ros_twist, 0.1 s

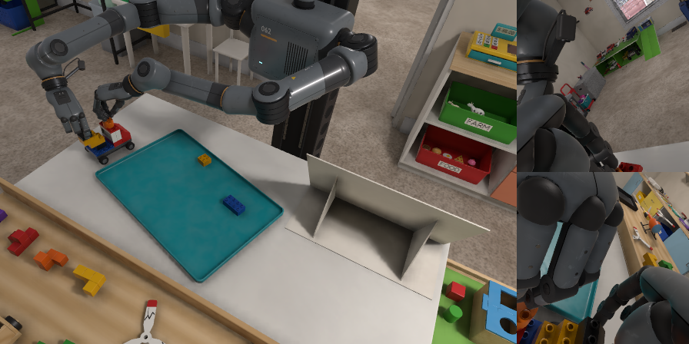R 632 -362 878, 2 2 -100, 32 95 2, 13, tips 17 27 123, 25 67 124, 6 45 63, -14 43 56. L 536 -353 900, 18 -22 -96, -62 73 -29, 0, tips 16 -40 123, 24 -51 124, 6 -50 124, -13 -52 121. Base. Camera 1008 502 1607, -59 -36 -72, -59 80 8

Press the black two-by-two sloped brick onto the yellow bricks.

right_twist: {linear: {x: 0.000, y: 0.000, z: 0.000}, angular: {x: 0.00, y: 0.00, z: 0.00}}
right_gripper: {position: 0.000}
right_thumb: {thumb_x: 0.000, thumb_y: 0.000, thumb_z: 0.000}
right_index: {index_x: 0.000, index_y: 0.000, index_z: 0.000}
right_middle: {middle_x: 0.000, middle_y: 0.000, middle_z: 0.000}
right_ring: {ring_x: 0.000, ring_y: 0.000, ring_z: 0.000}
left_twist: {linear: {x: -0.002, y: 0.000, z: -0.028}, angular: {x: 0.00, y: 0.00, z: 0.00}}
left_gripper: {position: 0.000}
left_thumb: {thumb_x: 0.000, thumb_y: 0.000, thumb_z: 0.000}
left_index: {index_x: 0.000, index_y: 0.000, index_z: 0.000}
left_middle: {middle_x: 0.000, middle_y: 0.000, middle_z: 0.000}
left_ring: {ring_x: 0.000, ring_y: 0.000, ring_z: 0.000}
cmd_vel: {linear: {x: 0.000, y: 0.000}, angular: {z: 0.00}}
